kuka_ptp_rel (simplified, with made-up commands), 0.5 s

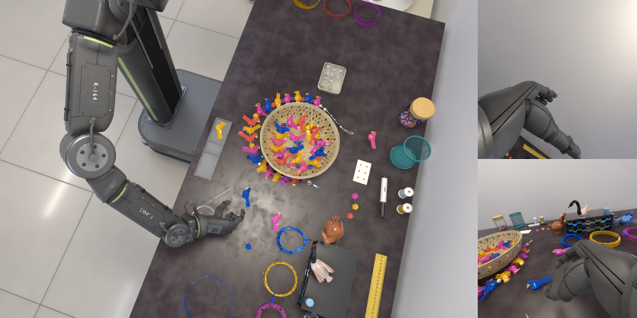R joints 9 69 -52 60 4 42 116, 418 -460 813, 17 75 -64, 97 -22 0, 23, tips 13 15 105, 13 63 106, 5 37 62, -8 34 56, -18 33 50. L joints 52 16 -45 132 6 -69 137, 478 -66 1326, 33 -94 12, -94 -33 4, 81, tips 13 10 103, 18 -89 104, 3 -89 105, -11 -90 102, -24 -88 86. Torso joints 799. Camera 463 -578 1756, -8 27 -96, 95 32 1

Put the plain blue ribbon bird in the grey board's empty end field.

R: PTP_REL {A1 4.92, A2 -3.47, A3 -2.27, A4 -6.73, A5 -5.29, A6 5.62, A7 1.50}
L: PTP_REL {A1 0.01, A2 -0.06, A3 -0.04, A4 0.07, A5 -0.05, A6 -0.10, A7 0.00}
